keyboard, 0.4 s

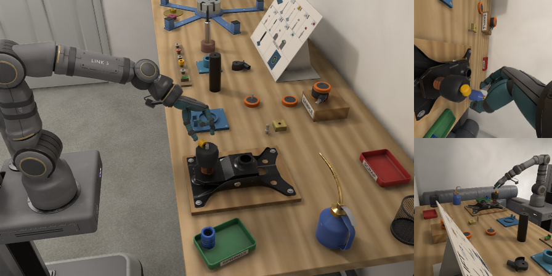R -14 637 787, 31 74 -60, 89 0 45, 23, tips 12 15 105, 13 64 105, 5 36 62. Base. Camera 817, -1 64 77, 100 1 0

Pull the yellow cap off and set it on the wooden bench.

> a3 f4 w2 k9 q6 l6
